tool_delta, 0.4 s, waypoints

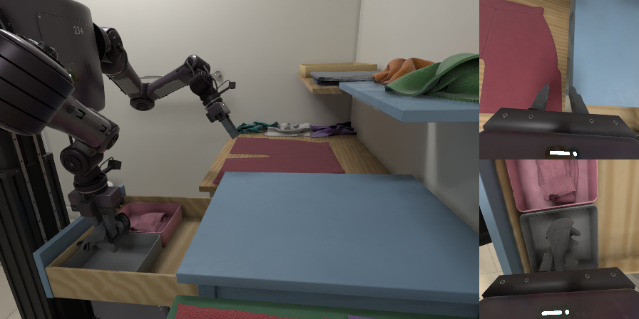R -346 396 624, 2 99 12, 98 0 -18, 17. L -27 251 987, 52 83 -19, -14 -14 -98, 40. Base. Camera 510, -1 33 94, 100 4 0

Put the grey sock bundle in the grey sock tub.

R495502533500500500495 L500500500500500500500
